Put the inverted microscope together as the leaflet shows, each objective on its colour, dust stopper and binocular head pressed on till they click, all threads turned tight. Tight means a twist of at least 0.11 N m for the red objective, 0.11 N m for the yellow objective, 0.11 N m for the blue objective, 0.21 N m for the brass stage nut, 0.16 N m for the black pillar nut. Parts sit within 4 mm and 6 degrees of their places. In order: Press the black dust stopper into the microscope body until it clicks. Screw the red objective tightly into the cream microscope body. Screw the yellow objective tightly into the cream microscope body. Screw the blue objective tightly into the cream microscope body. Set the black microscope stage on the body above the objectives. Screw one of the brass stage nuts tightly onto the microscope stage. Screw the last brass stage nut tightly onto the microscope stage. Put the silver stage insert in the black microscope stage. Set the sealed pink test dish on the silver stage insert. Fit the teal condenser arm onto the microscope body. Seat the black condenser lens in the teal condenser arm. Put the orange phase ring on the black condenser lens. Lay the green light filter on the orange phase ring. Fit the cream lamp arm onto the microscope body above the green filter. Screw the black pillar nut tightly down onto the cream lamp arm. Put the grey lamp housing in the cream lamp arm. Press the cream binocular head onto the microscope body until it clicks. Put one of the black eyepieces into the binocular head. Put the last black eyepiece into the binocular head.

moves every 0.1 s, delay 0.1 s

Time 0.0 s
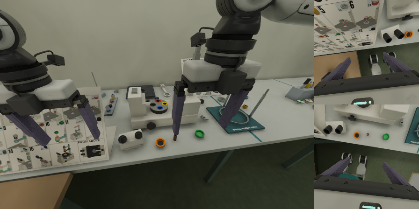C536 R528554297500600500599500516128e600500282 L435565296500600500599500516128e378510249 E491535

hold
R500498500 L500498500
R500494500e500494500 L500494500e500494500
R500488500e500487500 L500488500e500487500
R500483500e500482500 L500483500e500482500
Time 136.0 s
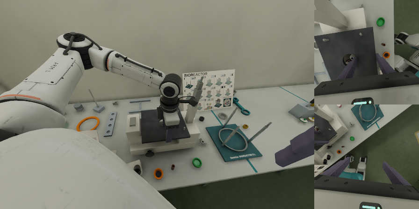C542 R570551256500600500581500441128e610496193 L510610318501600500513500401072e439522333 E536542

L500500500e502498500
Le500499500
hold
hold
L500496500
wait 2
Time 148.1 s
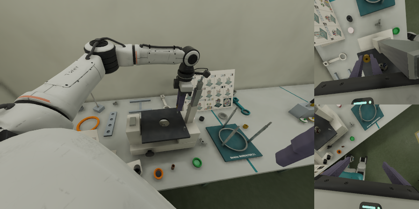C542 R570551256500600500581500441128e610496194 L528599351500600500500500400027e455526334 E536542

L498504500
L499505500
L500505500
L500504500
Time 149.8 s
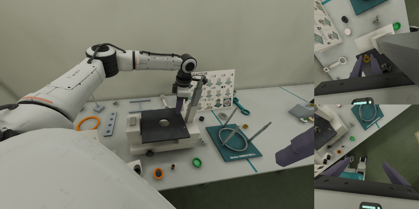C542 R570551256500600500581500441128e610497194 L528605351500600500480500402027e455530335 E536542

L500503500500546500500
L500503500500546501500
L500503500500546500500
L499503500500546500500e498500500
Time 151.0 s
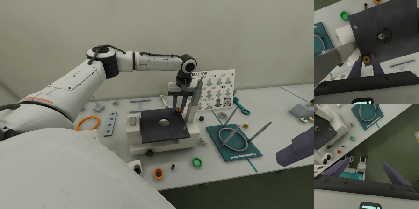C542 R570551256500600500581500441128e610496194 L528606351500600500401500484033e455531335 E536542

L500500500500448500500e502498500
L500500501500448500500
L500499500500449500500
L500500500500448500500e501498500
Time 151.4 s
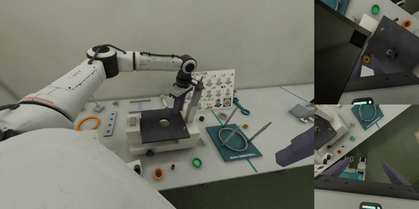C542 R570551256500600500581500441128e610496194 L528606351500600500434500424033e455530335 E536542

L500500500500448500500
L500500500500449500500
L499500500500452500488e501497500
L500500500500470500500
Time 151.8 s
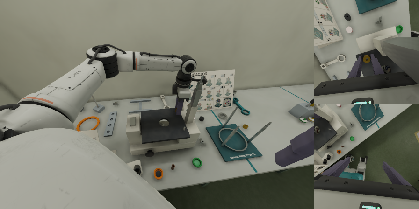C542 R570551256500600500581500441128e610497194 L528606351500600500507500400033e455530335 E536542

L501500499500494500500
L500500500500521500500
L500500500500542500500
L500500500500551500493e501500500
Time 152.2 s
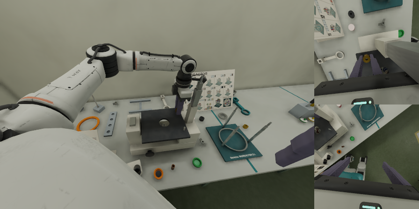C542 R570551256500600500581500441128e610497194 L527606351500600500501500400027e455530335 E536542

L500500500500552500504
L500500500500552500500
L500500500500552500500e500500500
L500500500500551500500
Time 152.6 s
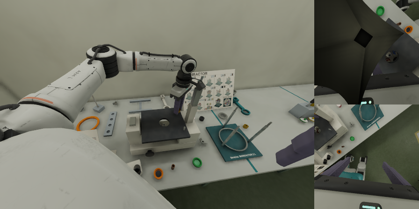C542 R570551256500600500581500441128e610496194 L527605351500600500429500429027e455530335 E536542

L500500500500551500500
L500500500500552500500
L500500499500548500510e499500500
L500500499500529500506
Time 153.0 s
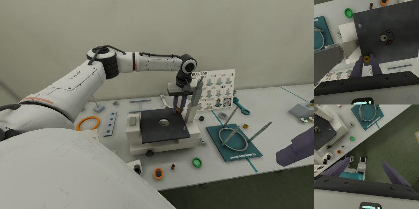C542 R570551256500600500581500441128e610496194 L527606351500600500400500508037e454531335 E536542

L500500500500506500500
L500500501500480500500
L500500501500458500500
L500500500500449500500e502498500
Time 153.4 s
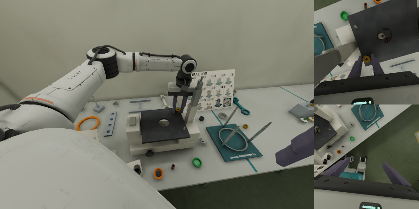C542 R570551256500600500581500441128e610496194 L527606351500600500400500494033e454531335 E536542

L500500500500448500500
L500500500500449500500
L500500500500449500500e502498500
L500500500500448500500
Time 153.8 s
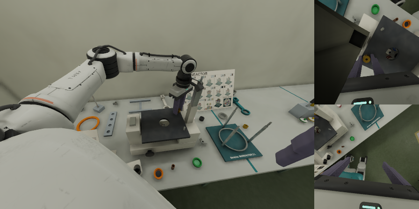C542 R570551256500600500581500441128e610496194 L527606351500600500434500425033e455531335 E536542

L500499499500448500500e502497500
L500500499500448500500
L500500500500452500488e502497500
L500501500500471500500
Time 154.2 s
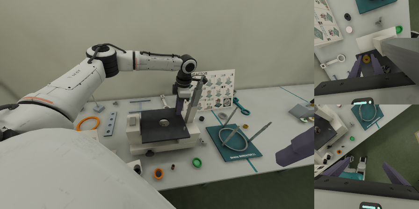C542 R570551256500600500581500441128e610497194 L528606351500600500508500400033e455530335 E536542

L500500500500494500500
L500500500500521500500
L500500500500542500500
L500500500500551500500e501499500
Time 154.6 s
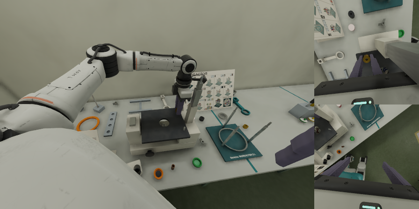C542 R570551256500600500581500441128e610497194 L528606351500600500491500400027e455530335 E536542

L500500500500552500493
L500500500500551500504
L500500500500551500500
L500500500500552500500e499501500
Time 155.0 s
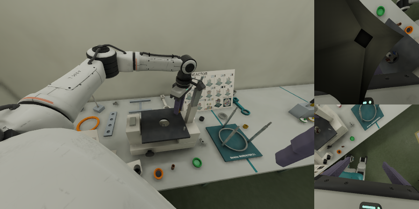C542 R570551256500600500581500441128e610497194 L528606351500600500430500429027e455531335 E536542

L500500500500552500500
L500499500500552500500
L500499500500548500500e500499500
L500499500500530500500
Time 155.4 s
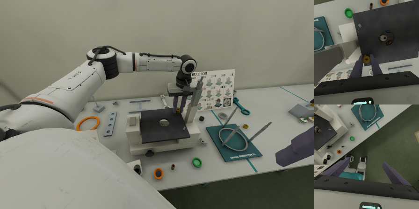C542 R570551256500600500581500441128e610496194 L528606351500600500400500500027e454532335 E536542

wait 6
L500498500
hold
hold
L500498500500500500510
L500498500500496500506
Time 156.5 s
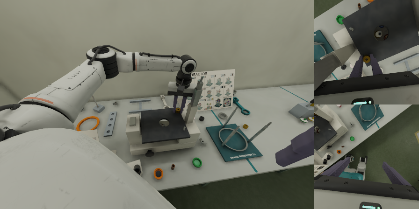C542 R570551256500600500581500441128e610496194 L528606351500600500402500517027e454531335 E536542

L500498500500478500500
L500498500500458500500
L499500500500450501500e502498500
L499502500500449501500
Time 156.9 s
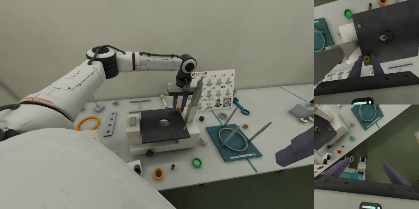C542 R570551256500600500581500441128e610496194 L528605351500600500401500484033e454531335 E536542

L500501499500448500500
L500501499500448500500e500496499
L500500500500449500500
L500499500500449500500
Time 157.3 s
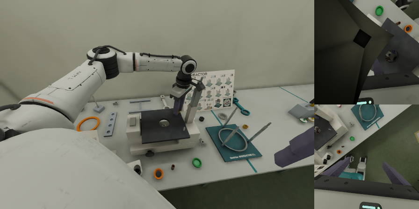C542 R570551256500600500581500441128e610497194 L528606351500600500442500418033e455530335 E536542

L500499500500448500500
L500500500500452500487e500498500
L500500500500471500500
L500501500499494500500
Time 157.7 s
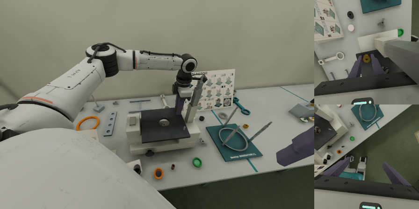C542 R570551256500600500581500441128e610496194 L528605351500600500516500401033e455529335 E536542

L500501500499521500500
L500500500500542500500e500501500
L500500500500550500500
L500500500500552500500
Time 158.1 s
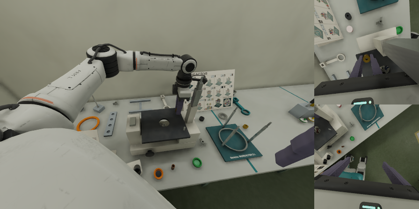C542 R570551256500600500581500441128e610497194 L528605351500600500491500400027e455530335 E536542

L500500500500552500504e500500500
L500500500500551500500
L500500500500552500500
L500500500500552500500e499500500
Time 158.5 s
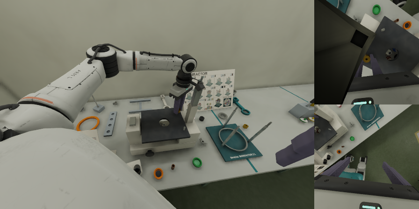C542 R570551256500600500581500441128e610496194 L528605351500600500423500437027e455530335 E536542

L500500500500551500500
L500500500500548500510
L500500500500530500506
L500500500500506500500
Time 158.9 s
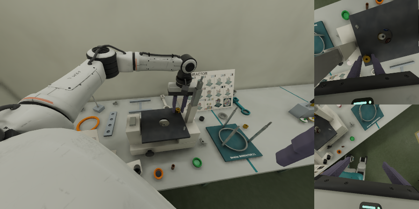C542 R570551256500600500581500441128e610496194 L528605351500600500401500514037e454531335 E536542

L500500500500479500500e502497500
L500500500500458500500
L500500500500450500500
L500500500500448500500e502498500
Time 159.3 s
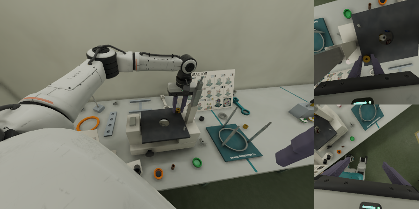C542 R570551256500600500581500441128e610496194 L528605351500600500403500475033e455531335 E536542

L500500500500448500500
L500500500500449500500
L500500500500448500500e502498500
L500500500500448500500
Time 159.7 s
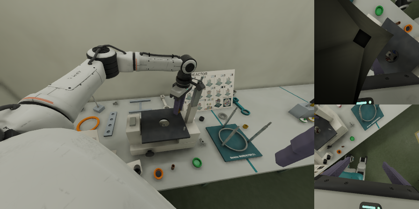C542 R570551256500600500581500441128e610497194 L527606351500600500450500413033e455530335 E536542

L500499500500449500500e501497500
L499500500500452500487
L500500500500470500500
L500501499499494500500
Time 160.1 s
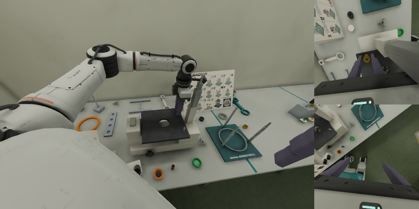C542 R570552256500600500581500441128e610497194 L528606351500600500516500401033e455530335 E536542

L500500500500521500500e502499500
L500500500500542500500
L500500500500551500500
L500500500500552500500e501500500
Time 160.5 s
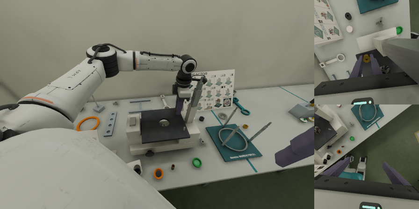C542 R570551256500600500581500441128e610497194 L528606351500600500491500400027e455530335 E536542

L500500500500551500500
L500500500500551500500
L500500500500552500500e499501500
L500500500500552500500
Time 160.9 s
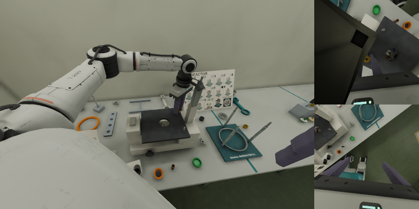C542 R570551256500600500581500441128e610497194 L528606351499600500417500445027e455531335 E536542

L500500500500552500500
L500500500500548500500e499500500
L500500500500530500500
hold
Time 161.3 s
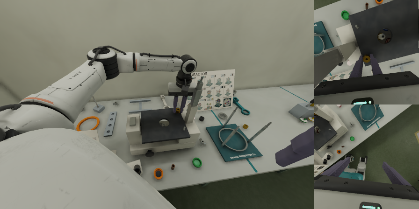C542 R570551256500600500581500441128e610497194 L528606351500600500400500509027e455531335 E536542

hold
hold
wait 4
L500501500500500500510
L500501500500496500506
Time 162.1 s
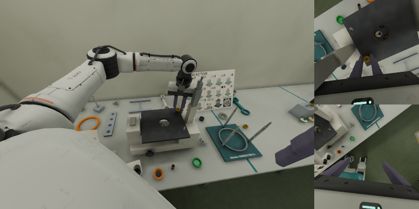C542 R570551256500600500581500441128e610497194 L528606351500600500402500518027e455531335 E536542

L500501500500478500500
L500501500500458500500
L500500500500450500500e501498500
L500499500500449500500
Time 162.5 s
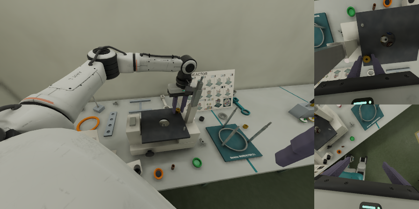C542 R570551256500600500581500441128e610497194 L528606351499600500403500474033e455532335 E536542

L500500500500448500500e501498500
L500501500500448500500
L500500500500448500500e500495499
L499500500500448500500
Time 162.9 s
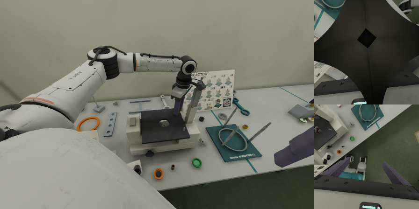C542 R570552256500600500581500441128e610497194 L528606351500600500451500413033e455531335 E536542

L500499500500449500500
L500499500500452500488
L500500500500470500500
L500500500500494500500
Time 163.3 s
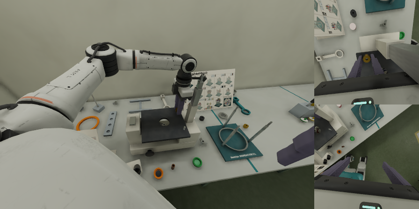C542 R570550256500600500581500441128e610496194 L527605351500600500521500402033e455529335 E536542

L500500500500521500500e500498500
L500500500500542500500
L500500500500551500500
L500500500500552500500e500500500
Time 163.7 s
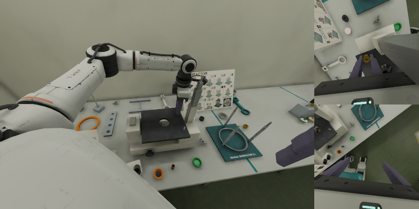C542 R570551256500600500581500441128e610496194 L528605351500600500472500404027e455530335 E536542

L500500500500551500493
L500500500500551500504
L500500500500552500500
L500500500500552500500e500500500
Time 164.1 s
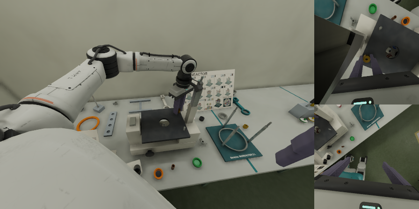C542 R570551256500600500581500441128e610497194 L528606351500600500412500453027e455531335 E536542

L500500500500552500500
L500500500500548500510
L500500500500529500506
L500500500500506500500
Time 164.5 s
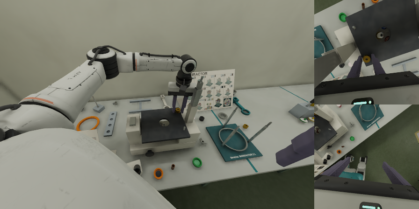C542 R570551256500600500581500441128e610496194 L528606351500600500401500514037e454531335 E536542

L500500500500479500500
L500500500500458500500e502497500
L500500500500450500500
L500500500500449500500
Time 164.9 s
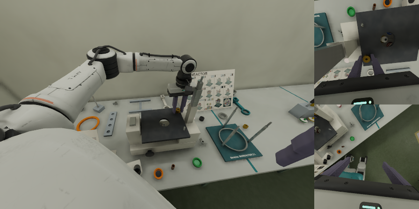C542 R570551256500600500581500441128e610497194 L528606351500600500403500474033e455531335 E536542

L500500500500448500500e502498500
L500500500500448500500
L500499500500448500500e502497500
L500500500500448500500
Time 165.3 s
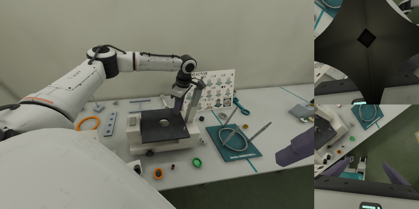C542 R570551256500600500581500441128e610497194 L528606351500600500451500413033e455531335 E536542

L500500500500449500500e501497500
L499501499500453500488
L500500500500471500500
L500500500499494500500
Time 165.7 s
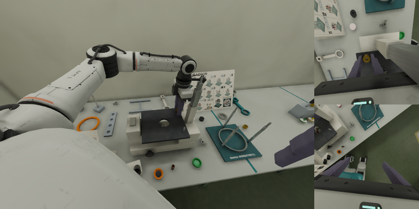C542 R570552256500600500581500441128e610497194 L527606351500600500523500403033e455530335 E536542

L500500500499521500500
L500500500500542500500e501500500
L500500500500550500500
L500500500500551500500
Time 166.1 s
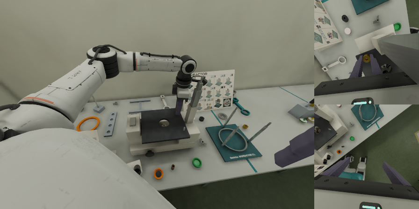C542 R570552256500600500581500441128e610497194 L528606351500600500481499402026e455531335 E536542

L500500500500551500494e500501500
L500500500500552500500
L500500500500552500500
L500500500500552500500e500501500
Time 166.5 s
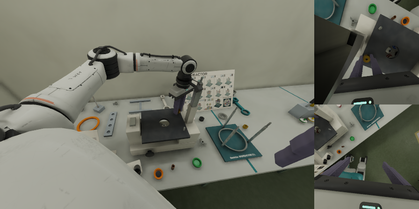C542 R570552256500600500581500441128e610497194 L528606351499600500417499445026e455532335 E536542

L500500500500552500500
L500500500500548500500e500500500
L500500500500529500500
L500500500500510500500
